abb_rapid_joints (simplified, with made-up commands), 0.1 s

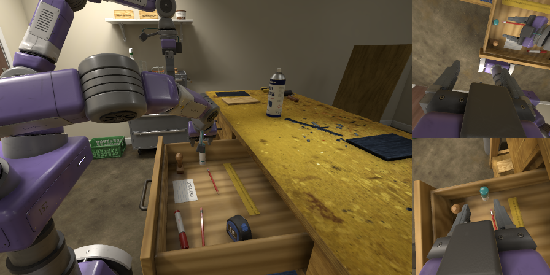R joints -2 79 39 65 -32 38 -55, 539 207 884, 2 64 -77, 100 -1 1, 55. L joints 6 15 -1 88 -20 76 -2, 443 314 1126, 0 0 -100, 0 -100 0, 94. Torso joints 232. Camera 452 -522 1216, 13 91 -39, 99 -15 -1
T_ROB_R: MoveAbsJ [-2.2,79.4,39.4,65.4,-32.3,37.9,-55.0], v10, fine, tool0;
T_ROB_R: g_MoveTo 55.3;
T_ROB_L: MoveAbsJ [6.4,14.8,-0.7,87.7,-20.4,75.8,-2.3], v10, fine, tool0;
T_ROB_L: g_MoveTo 94.0;
Set_torso [232.0];

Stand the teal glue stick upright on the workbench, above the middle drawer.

T_ROB_R: MoveAbsJ [-1.2,85.1,43.2,58.5,-31.0,39.9,-60.9], v300, fine, tool0;
